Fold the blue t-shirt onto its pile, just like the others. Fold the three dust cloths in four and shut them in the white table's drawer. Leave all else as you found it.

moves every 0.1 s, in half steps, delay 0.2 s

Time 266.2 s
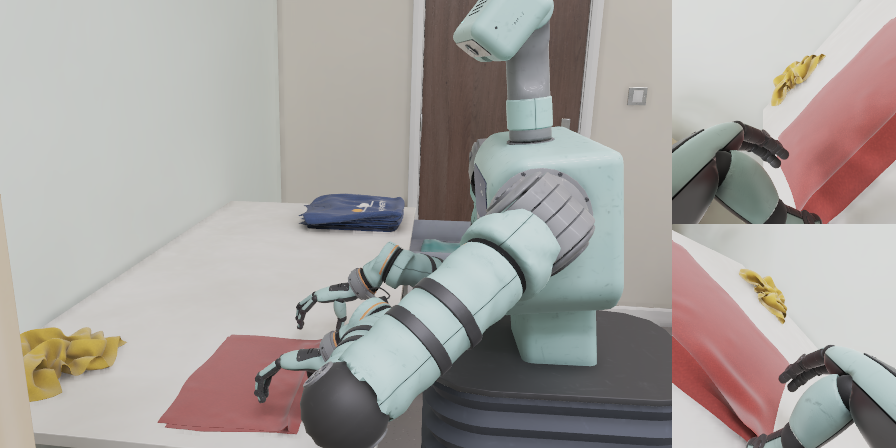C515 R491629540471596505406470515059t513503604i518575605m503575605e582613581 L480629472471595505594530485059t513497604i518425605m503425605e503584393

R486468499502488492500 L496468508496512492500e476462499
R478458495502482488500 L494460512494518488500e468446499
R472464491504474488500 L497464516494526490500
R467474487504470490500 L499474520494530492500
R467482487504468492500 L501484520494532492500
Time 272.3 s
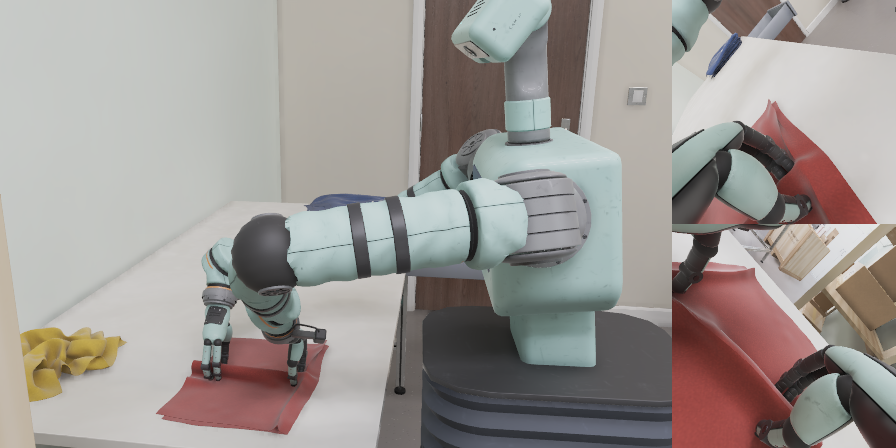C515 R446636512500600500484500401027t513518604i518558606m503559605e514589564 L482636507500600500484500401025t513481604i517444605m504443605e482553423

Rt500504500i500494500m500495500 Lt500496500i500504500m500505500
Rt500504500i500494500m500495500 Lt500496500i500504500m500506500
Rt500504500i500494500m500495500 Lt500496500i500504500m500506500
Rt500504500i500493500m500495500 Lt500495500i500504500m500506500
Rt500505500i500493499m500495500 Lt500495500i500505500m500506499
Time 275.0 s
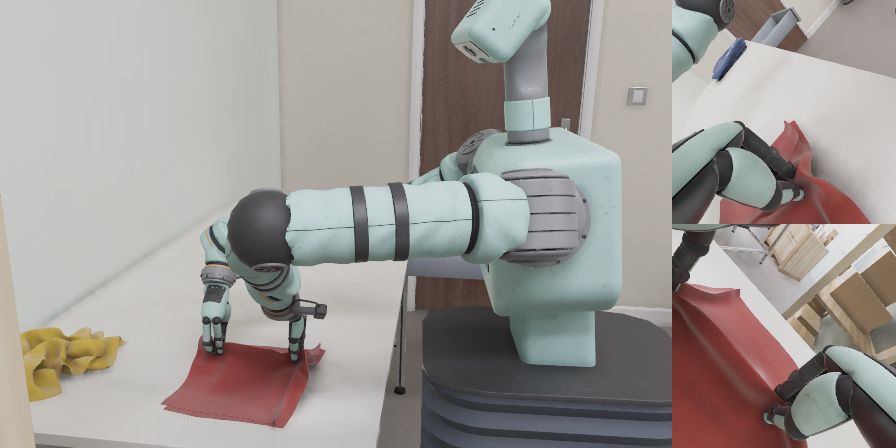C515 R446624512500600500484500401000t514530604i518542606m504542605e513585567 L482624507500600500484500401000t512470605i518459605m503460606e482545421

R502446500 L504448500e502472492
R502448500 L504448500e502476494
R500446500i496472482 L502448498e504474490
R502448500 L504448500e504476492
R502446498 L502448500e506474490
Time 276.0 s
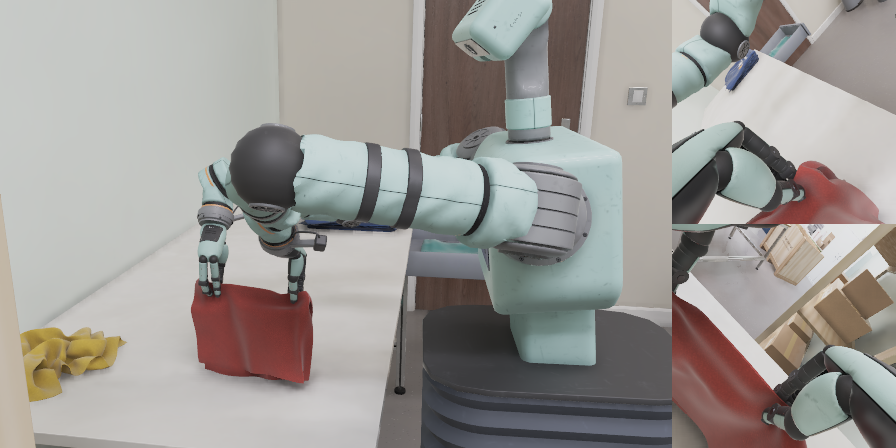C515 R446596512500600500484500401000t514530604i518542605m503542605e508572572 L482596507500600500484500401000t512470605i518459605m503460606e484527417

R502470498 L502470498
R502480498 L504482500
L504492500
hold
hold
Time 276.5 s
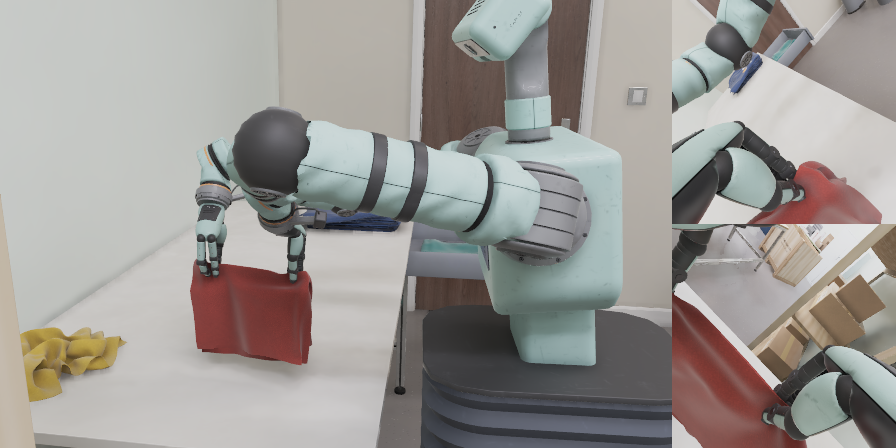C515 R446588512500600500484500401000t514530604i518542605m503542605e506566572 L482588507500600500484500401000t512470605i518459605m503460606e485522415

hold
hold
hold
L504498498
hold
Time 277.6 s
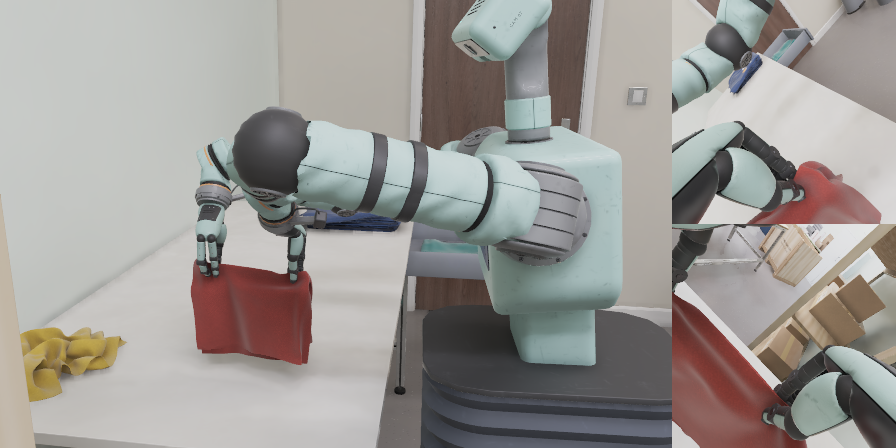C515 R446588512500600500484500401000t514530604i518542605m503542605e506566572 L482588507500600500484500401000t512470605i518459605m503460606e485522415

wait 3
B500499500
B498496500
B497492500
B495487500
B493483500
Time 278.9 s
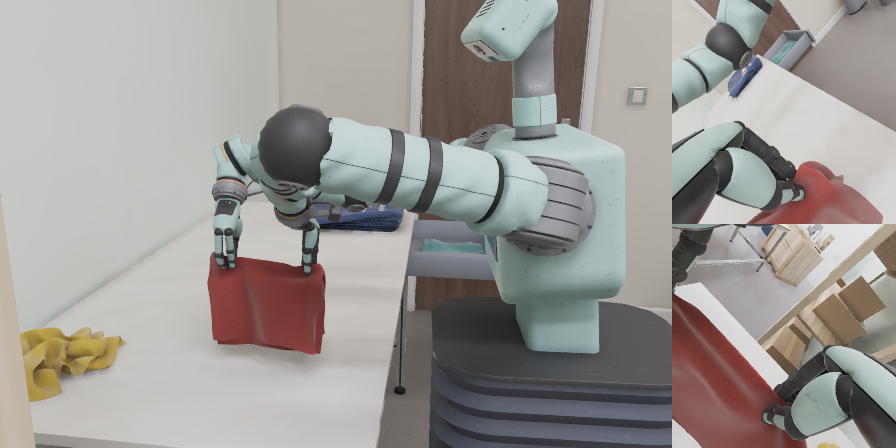C515 R452588523500600500484500401000t514530604i518542605m503542605e511566582 L489588518500600500484500401000t512470605i518459605m503460606e491522425

B485461500
B484457500
B482453499
B481450499
R504496504 B480448500
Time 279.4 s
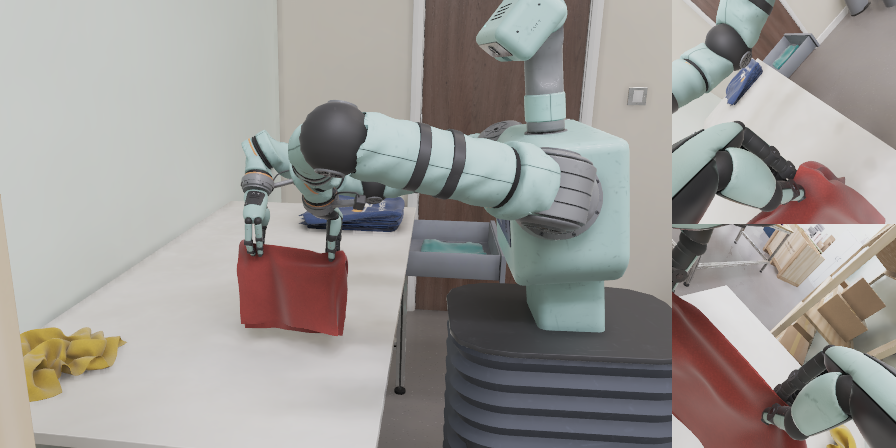C515 R463588544500600500484500401000t514530604i518542605m503542605e522566602 L500588539500600500484500401000t512470605i518459605m503460606e501522445

B479445500
B478443499
B478441499
B477438499
B476436499
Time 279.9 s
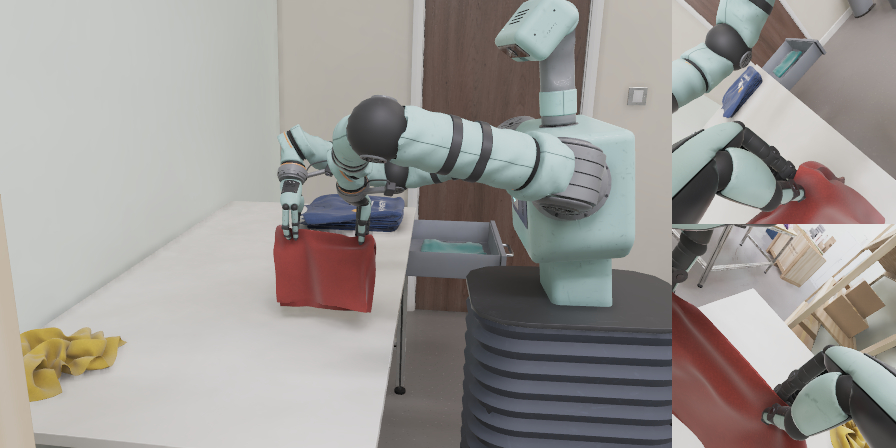C515 R479588573500600500484500401000t514530604i518542605m503542605e537566630 L515588568500600500484500401000t512470605i518459605m503460606e516522473

B475435499
B475434499
B475433500
B474432500
B474432499
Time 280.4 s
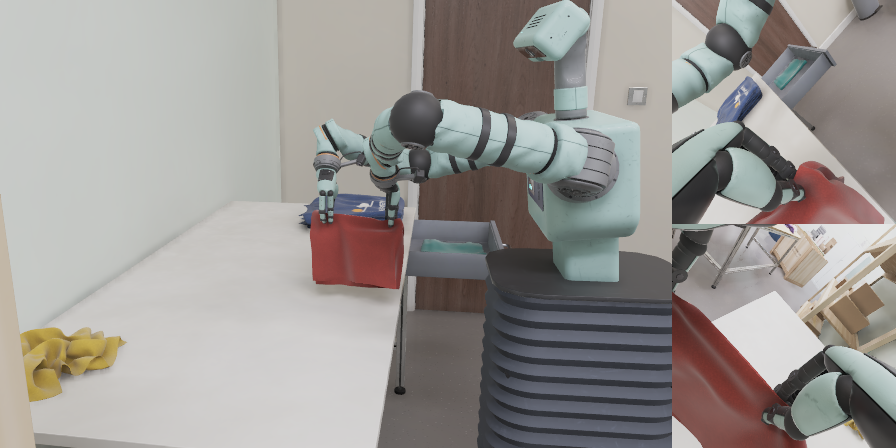C515 R497588608500600500483500401000t514530604i518542605m503542605e556566664 L534588602500600500483500401000t512470605i518459605m503460606e534522507

B474431499
B474431499
B474432499
B474433499
B474433499
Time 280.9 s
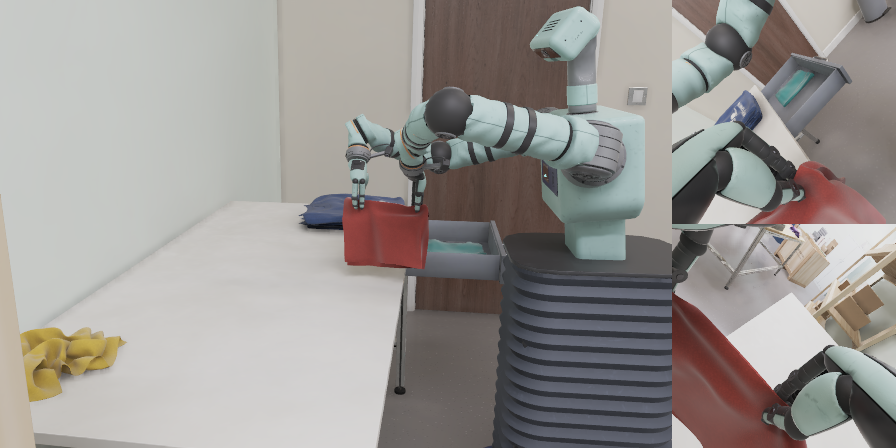C515 R517588645500600500483500401000t514530604i518542605m503542605e575566700 L553588639500600500483500401000t512470605i518459605m503460606e553522544

B475434500
B476435500
B476437499
B477439499
B477440499
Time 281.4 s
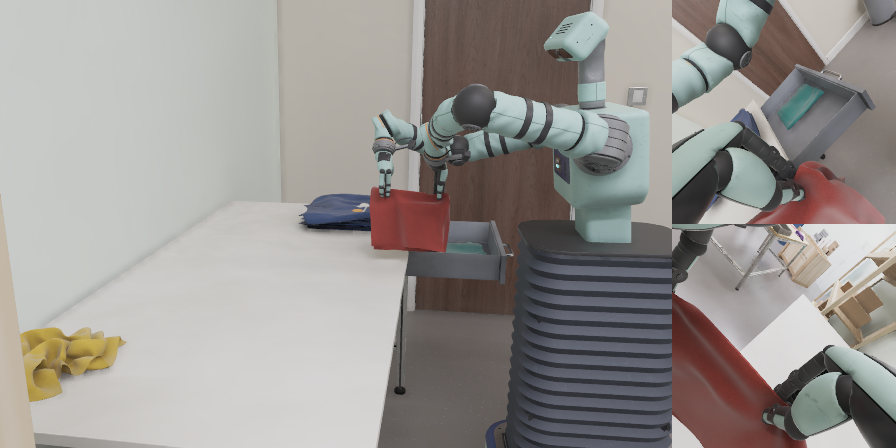C515 R536588680500600500483500402000t514530604i518542605m503542605e595566735 L572588674500600500483500401000t512470605i518459605m503460606e572522579

B478442499
B479445500
B480448500
B482451499
B483454499
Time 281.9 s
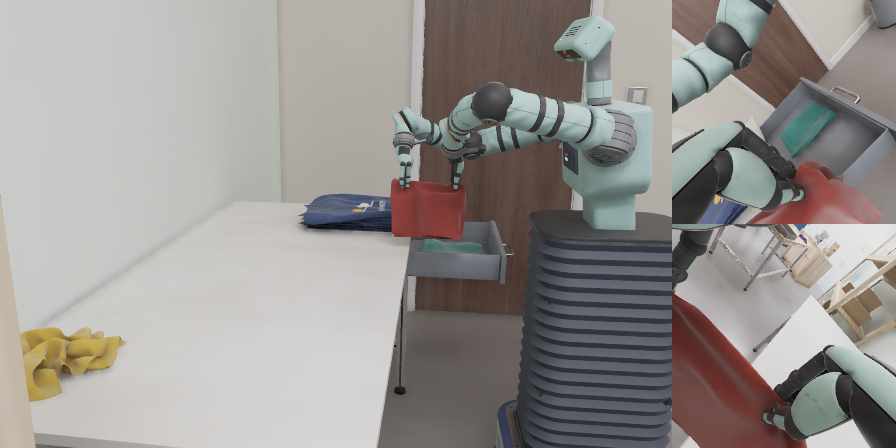C515 R553588710500600500483500402000t514530604i518542605m503542605e612566766 L589588704500600500483500402000t512470605i518459605m503460606e589522610

B484457500
B485460500
B486464500
B487468499
B489472499
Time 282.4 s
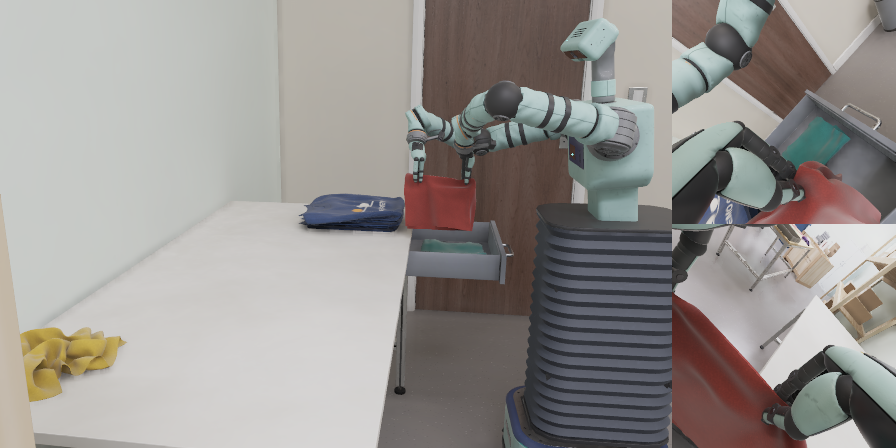C515 R566588733500600500482500402000t514530604i518542605m503542605e625566790 L602588727500600500482500402000t512470605i518459605m503460606e602522633

B491475500
B492479500
B494483500
B496488500
B497492500
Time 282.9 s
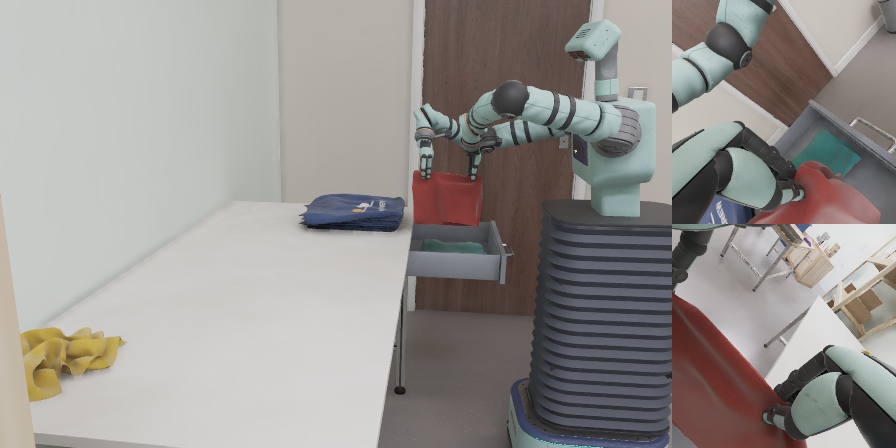C515 R573588747500600500482500402000t514530604i518542605m503542605e633566804 L609588741500600500482500402000t512470605i518459605m503460606e610522648

hold
hold
hold
hold
hold
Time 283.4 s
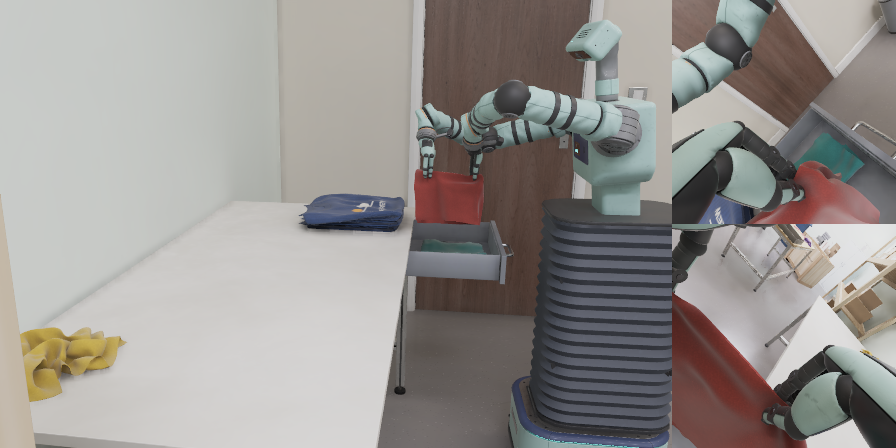C515 R574588749500600500482500402000t514530604i518542605m503542605e635566808 L611588743500600500482500402000t512470605i518459605m503460606e612522651

hold
hold
hold
hold
hold
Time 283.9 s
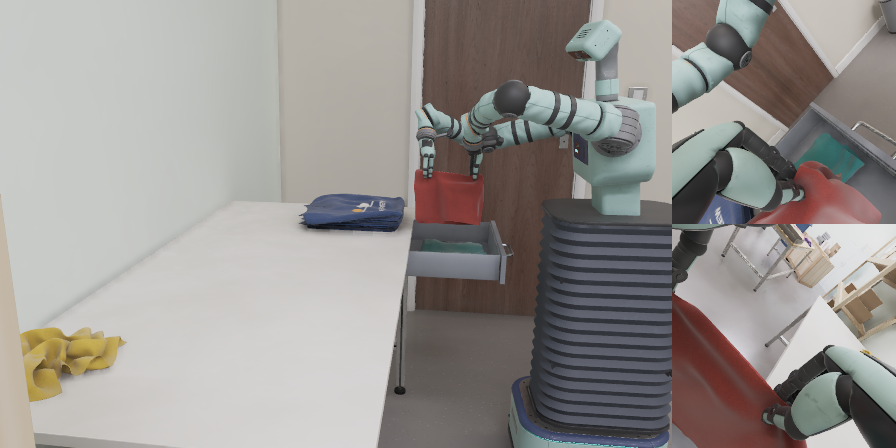C515 R574588749500600500482500402000t514530604i518542605m503542605e635566808 L611588743500600500482500402000t512470605i518459605m503460606e612522651

hold
hold
hold
hold
hold
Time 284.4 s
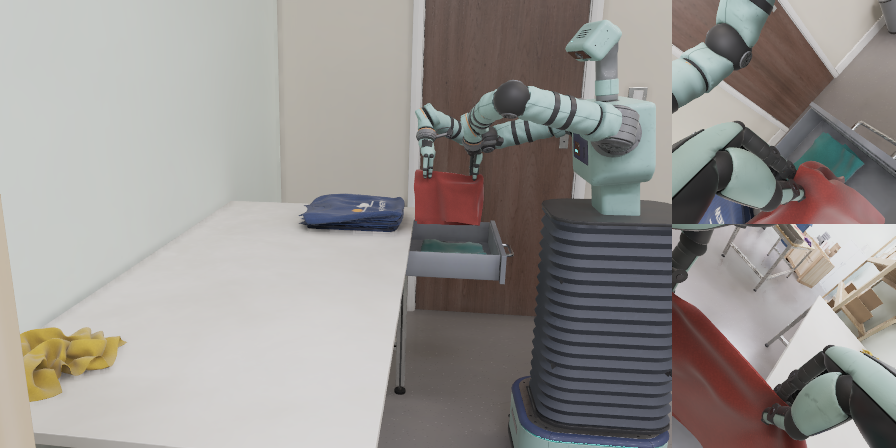C515 R574588749500600500482500402000t514530604i518542605m503542605e635566808 L610588743500600500482500402000t512470605i518459605m503460606e612522651

hold
hold
hold
hold
R506498508 L506500508
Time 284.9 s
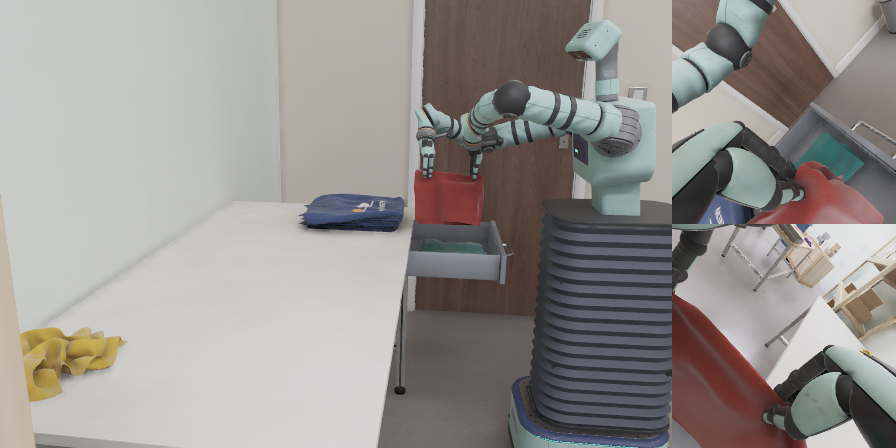C515 R574588749500600500482500402000t514530604i518542605m503542605e635566808 L610588743500600500482500402000t512470605i518459605m503460606e612522651

R509502516 L509502516
R512506527 L514506527
R516508539 L516508539
R518508543500498500500 L518508543500498500500
R518508543 L518510543
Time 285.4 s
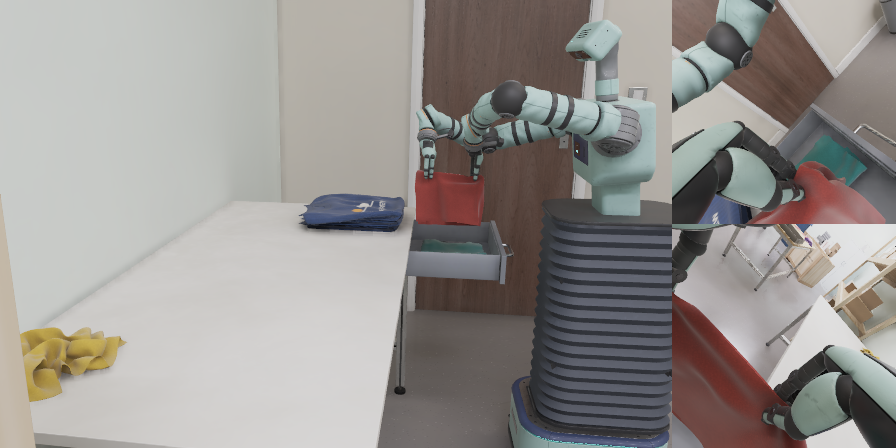C515 R576590753500600500482500402000t514530604i518542605m503542606e637567811 L612590747500600500482500402000t512470605i518459605m503460606e611522655

R518510543 L518510543
R518510541 L518508543
R518510541500498500500 L518510541
R516510541 L518512541500498502500e505502546
R516514541 L516514541i496527482e507502548
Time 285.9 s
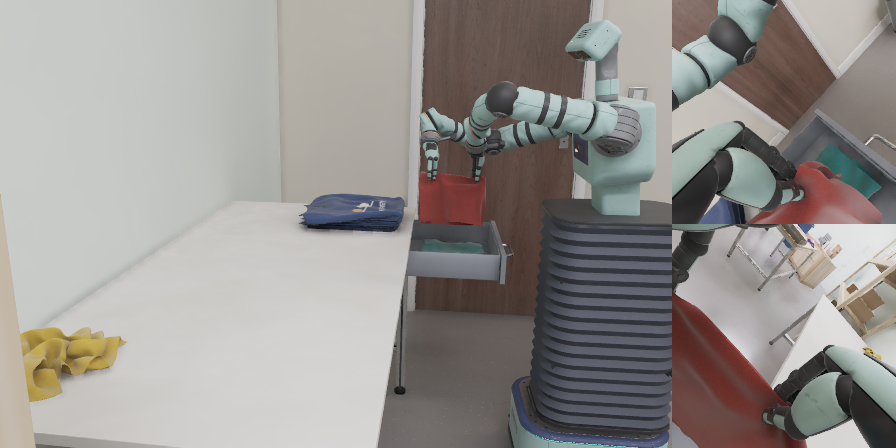C515 R581593766500600500483500401000t514530604i518542605m503542606e643570820 L617593760500600500483500401000t512470605i518459605m503460606e611523668

R514518539 L516516539e507510546
R512522535 L514522535
R510528532 L512528531
R508530532 L508530530
R508532530 L508532530
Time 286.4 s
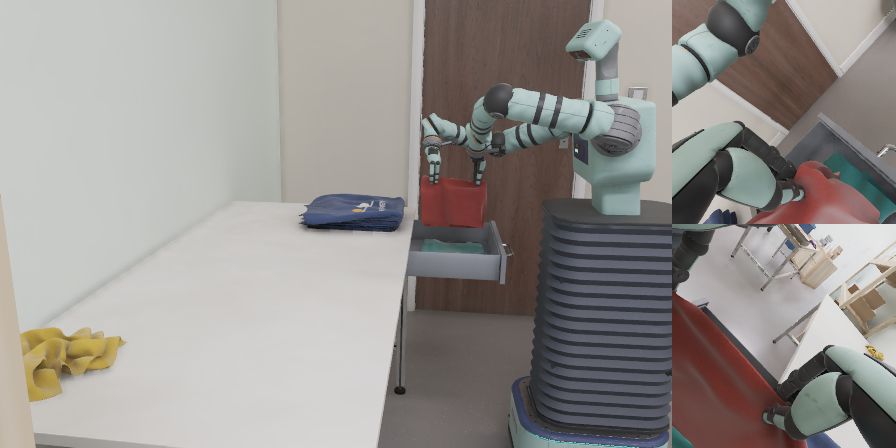C515 R584599777500600500484500401000t514530604i518542605m503542606e650573826 L620599771500600499484499401000t512470605i518459605m503460606e612525681

R508532528 L508534530
R508532528 L508534528
R508532528 L508534528
R506534528 L507534526
R505536524 L505536522
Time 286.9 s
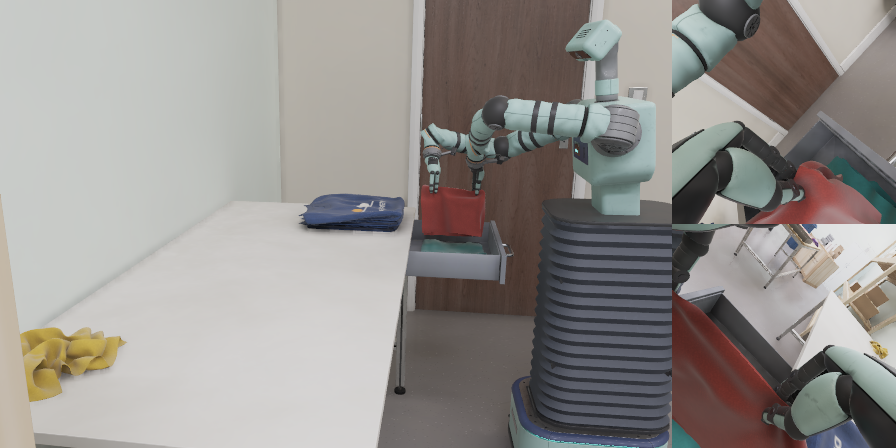C515 R586609786500600500484500401000t514530604i518542605m503542606e655578829 L622609780500600499484499401000t512470605i518459605m503460606e614534691

R505538516 L505540518
R502542506 L504542506
R502542496 L502542494e504528506
R499532478 L499534476502500500500
R496522462502500500500 L496524462
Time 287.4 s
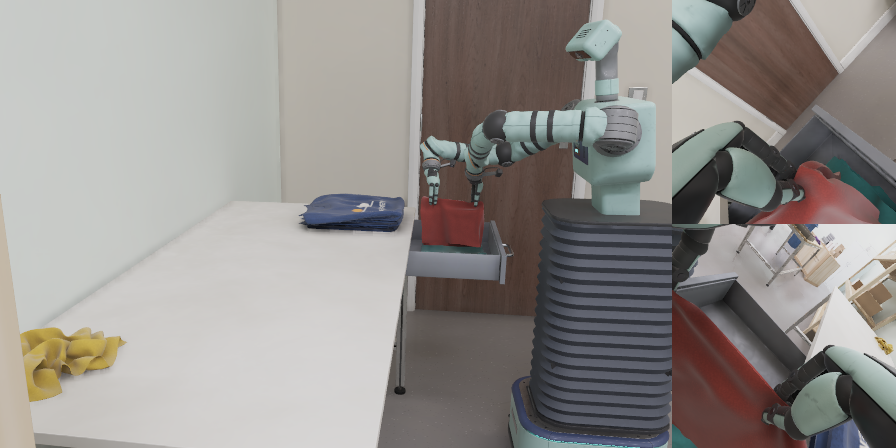C515 R586621791500600500484500401000t514530604i518542605m503542606e658582828 L622621785500600499484499401000t512470605i518459605m503460606e616544697

R495514454504500500500 L495516454504498500500
R493510452504500500500 L495512452
R493510452 L495510452502500500500
R495510454504500500500 L495510452502500500500
R495512454e484514467 L495514452502500500500
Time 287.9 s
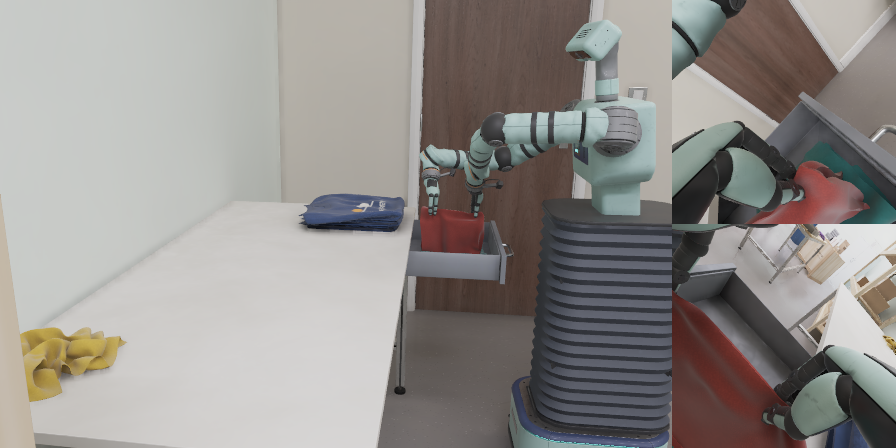C515 R585627781501600502484502401000t514530604i518542605m503542606e656586823 L621627775500600502484502401000t512470605i518459605m503460606e614545690

R493516454502500500500 L495518454502500500500
R496522458502500502500 L498522458502500498500
R496526462504500502500 L498526460502500498500e494520470
R496528464 L498530462502500500500
R496530464502500500500 L498532464502500500500
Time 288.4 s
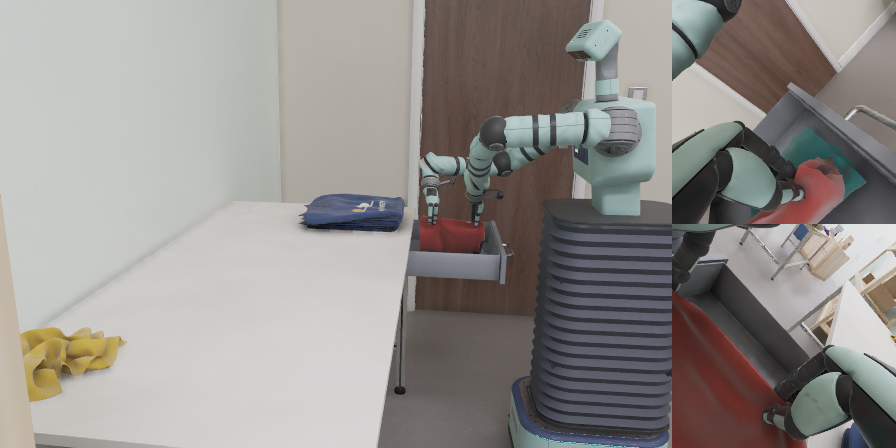C515 R583633769501600505484505401000t514530604i518542605m503542606e652590815 L619633763501600504484504401000t512470605i518459605m503460606e611547680

R498532464504500500500 L500532466504500500500
R496530464 L498530464
R496530466502500500500 L498532464502500500500e500538464
R496530466502500500500 L500532466502500500500e504548458
R496530466504500502500 L500532466504500500500
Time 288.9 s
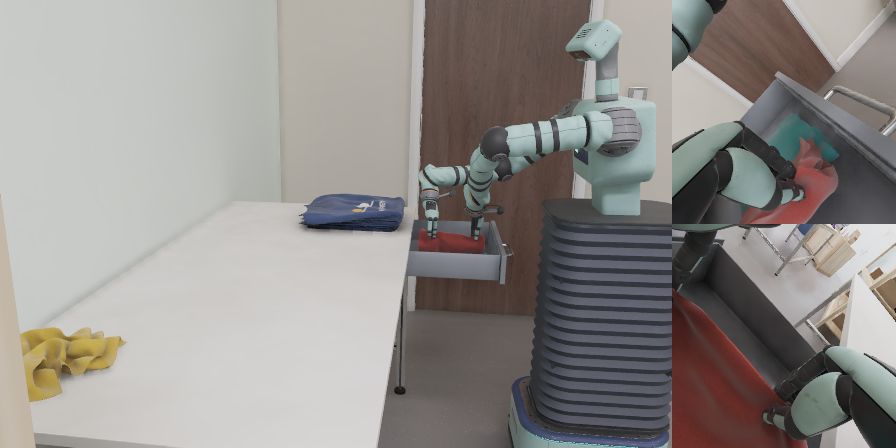C515 R581642760501600507484507401000t514530604i518542605m503542606e650592806 L617642755501600507484507401000t512470605i518459605m503460606e610553673

R498530466 L498532464
R498532466502500500500 L500532466502500500500
R496532468504500500500 L498532468502500500500
R496530468 L498532468
R498528470 L498530468
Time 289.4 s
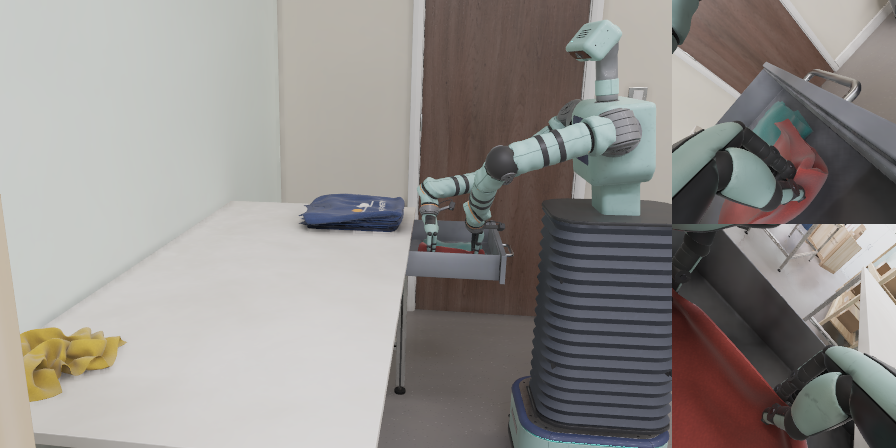C515 R580653750502600510485510402000t514530604i518542605m503542605e647594796 L616653745502600510484510402000t512470605i518459605m503460606e611564662

R499522476 L501522476
R499514484 L501514486
R502504494 L502506494
hold
hold
